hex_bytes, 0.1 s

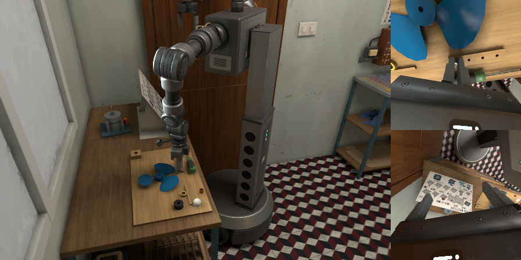R -45 308 1590, 1 100 0, 70 -1 -71, 110. L -84 804 1014, 0 100 0, 19 0 98, 8. Base. Camera 842, -1 52 86, 100 2 0

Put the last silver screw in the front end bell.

8008008008008008000007FC8097DB800800800FFF800800800
